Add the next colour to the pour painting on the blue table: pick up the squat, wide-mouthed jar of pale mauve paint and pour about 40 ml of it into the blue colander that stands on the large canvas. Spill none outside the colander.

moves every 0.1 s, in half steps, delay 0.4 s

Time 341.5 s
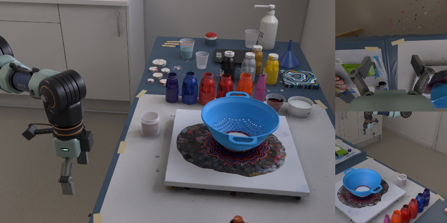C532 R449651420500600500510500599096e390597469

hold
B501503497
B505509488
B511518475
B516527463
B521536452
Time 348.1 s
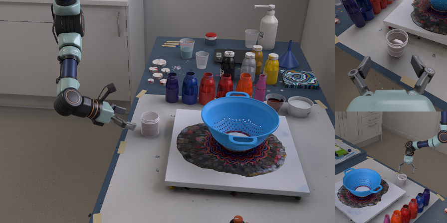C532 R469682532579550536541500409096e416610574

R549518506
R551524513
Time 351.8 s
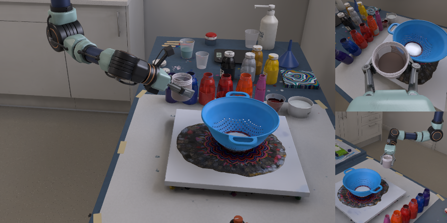C532 R518644518578551536542500409062e417613554

R564514455483502534500
R554512463487502529500
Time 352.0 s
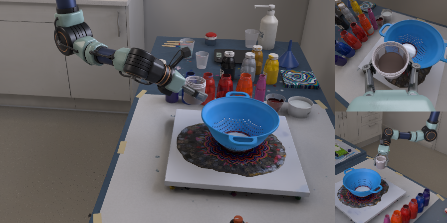C532 R528644512574559534541501409062e425613545

R545510470490500522500
R529510479493500514500
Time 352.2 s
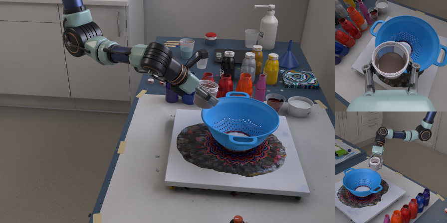C532 R535646507566569530542500409062e435611539

R520506486495500509500
R508502495496500505500
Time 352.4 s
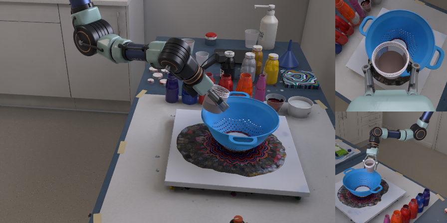C532 R542647503557578526541501409062e444607533

hold
hold
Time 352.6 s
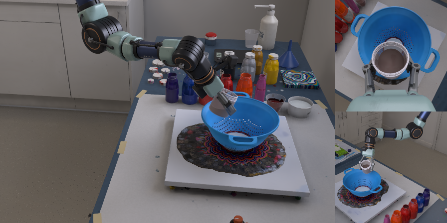C532 R547649500551583524541501409062e452604529

hold
R499502497497500507500
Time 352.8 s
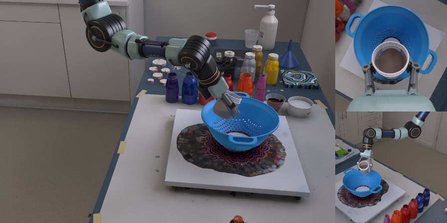C532 R548649499548585522541500409062e456602528

R497506497492500516500
R497506497488500526500
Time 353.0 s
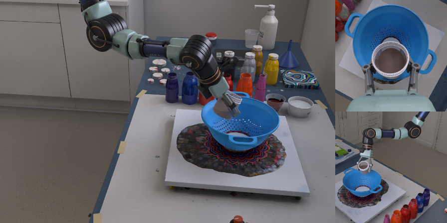C532 R548649499548585522541500409062e456601527

R494506500486500531500
R496498499486500533500
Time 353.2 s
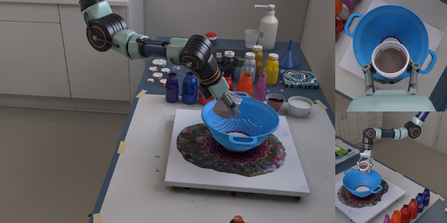C532 R548649499547585522541500409062e456601528

R496494499486500533500
R497490497486500533500
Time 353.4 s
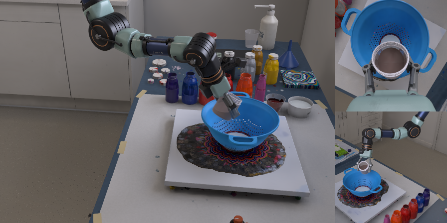C532 R548650498541589518541500409062e458600527

R498488499485500535500
R500486500485500535500
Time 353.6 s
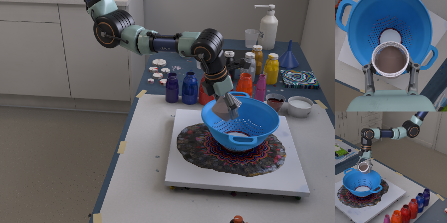C532 R547651498530594514541500409062e462598527

R500484500486500533500
R500486500488500526500
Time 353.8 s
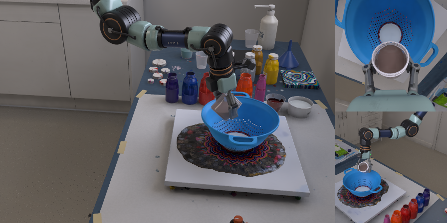C532 R547650498518598508541500409062e467595527

R502490501491500518500
R500492500492500516500
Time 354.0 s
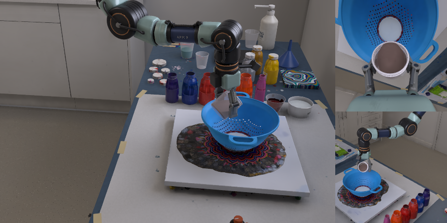C532 R547649498505600503541500409062e472591527

R500492500493500514500
R502492501494500511500
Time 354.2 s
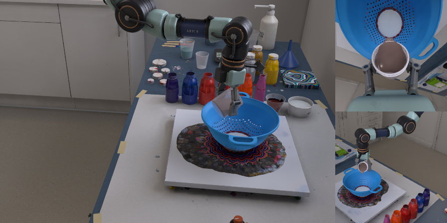C532 R547647498494600498541501409062e478586527

R502494501496500511500
R502496501497500509500
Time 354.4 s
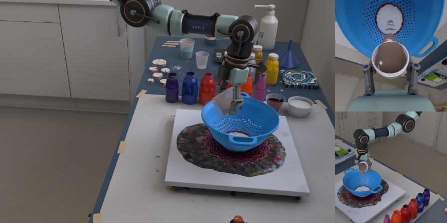C532 R547647498487599494541500409062e482582528

R502494501497500507500
R499496502497500507500
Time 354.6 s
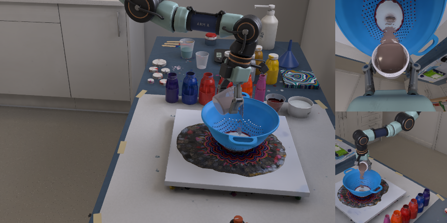C532 R547646498482598492541500409062e485579528

R500496500496500505500
R500498500499500504500
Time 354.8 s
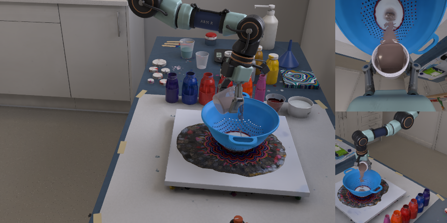C532 R547646498478597490541500409062e488575528

R500498500499500504500
hold
